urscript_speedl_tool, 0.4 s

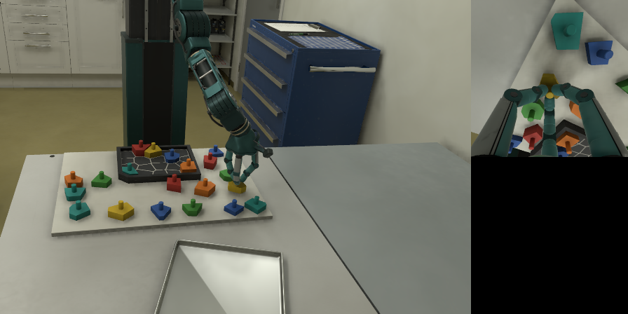R 73 634 1089, 0 100 0, -95 0 -32, 8, tips 0 -12 152, 11 6 152, -11 6 151. Base. Camera 691, 5 46 89, 99 -10 0

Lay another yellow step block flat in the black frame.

speedl(in_tool([-0.042, 0.047, -0.124, 0.05, 0.21, -0.74]), a=5)
rq_move(255)
set_thumb([0.000, 0.008, -0.004])
set_index([-0.007, -0.004, -0.007])
set_middle([0.007, -0.004, -0.005])
set_base([0.000, 0.000, 0.000])
